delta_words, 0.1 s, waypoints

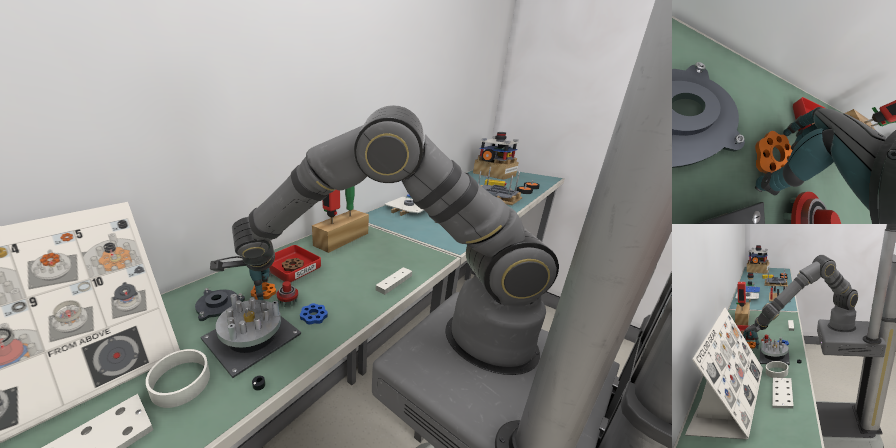R -184 442 641, 0 100 0, -8 0 100, 45, tips 12 -1 104, 12 79 105, 6 36 62. Base. Camera 453, -1 39 92, 100 1 0

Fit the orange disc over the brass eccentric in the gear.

R right 1 cw 1 close 1t500500500i500501500m500500500 B500500500
